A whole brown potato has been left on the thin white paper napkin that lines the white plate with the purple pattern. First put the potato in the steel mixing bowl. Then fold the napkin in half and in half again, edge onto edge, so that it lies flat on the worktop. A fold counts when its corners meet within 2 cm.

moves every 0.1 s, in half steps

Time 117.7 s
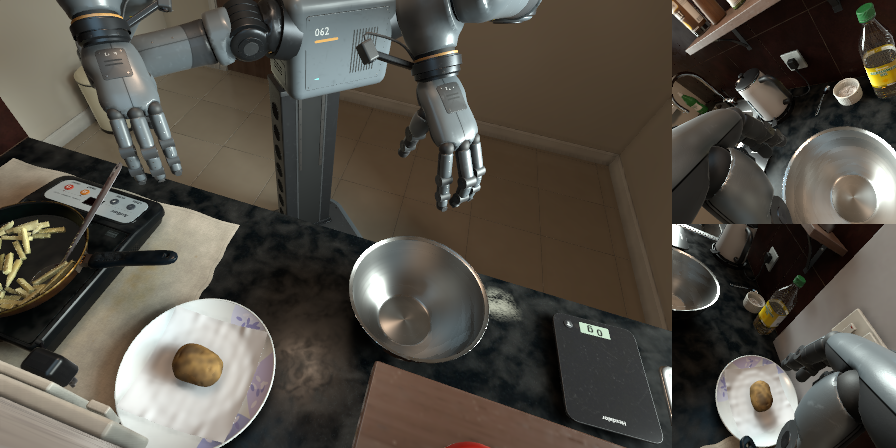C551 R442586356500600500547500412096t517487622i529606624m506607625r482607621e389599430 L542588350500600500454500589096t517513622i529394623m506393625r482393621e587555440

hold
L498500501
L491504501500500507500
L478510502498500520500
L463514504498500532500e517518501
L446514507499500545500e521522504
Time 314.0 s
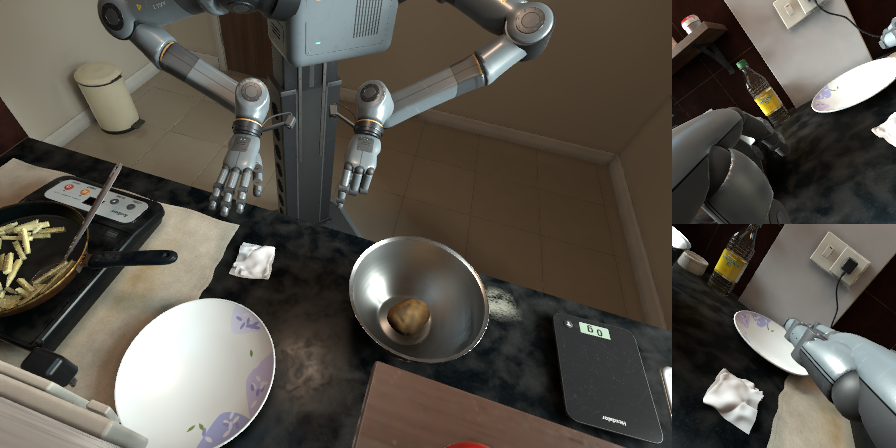C551 R462648388501594466484466407028t557603574i533643596m506653601r478644597e388590468 L517643389486592464509537592054t517502624i528406625m506456575r487459566e607574449

hold
hold
hold
hold
hold
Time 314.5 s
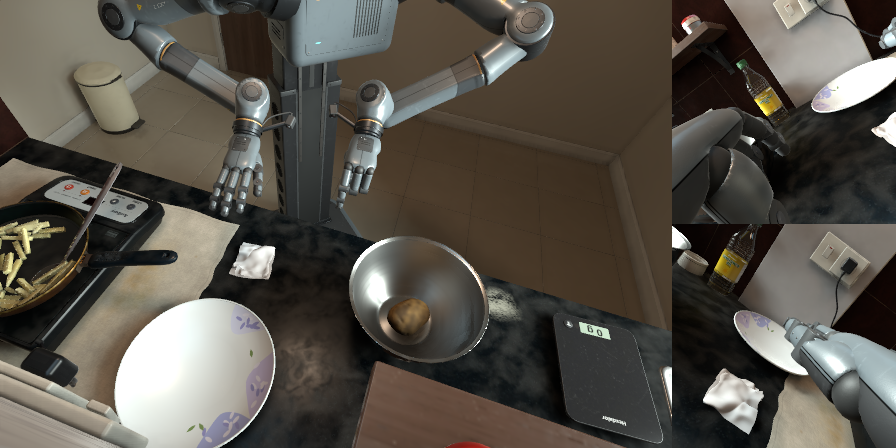C551 R462648388501594466484466407028t557603574i533643596m506653601r478644597e388590468 L517643389486592464509537592054t517502624i528406625m506456575r487459566e607574449

hold
hold
hold
hold
hold
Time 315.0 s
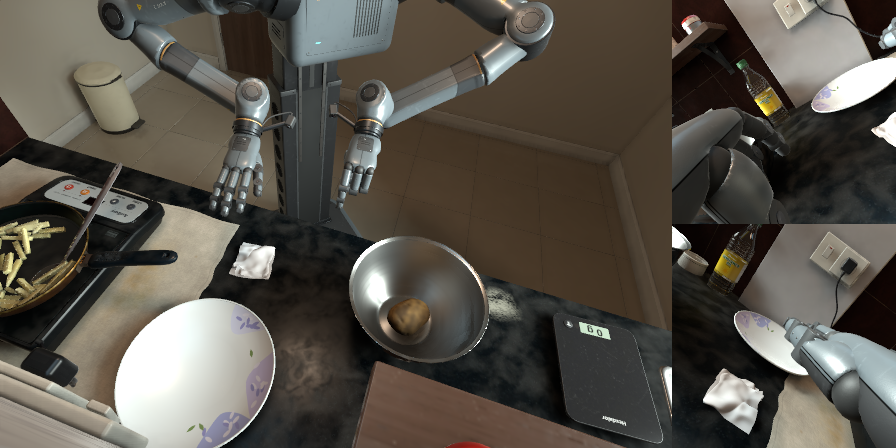C551 R462648388501594466484466407028t557603574i533643596m506653601r478644597e388590468 L517643389486592464509538592054t517502624i528406625m506456575r487459566e607574449

done
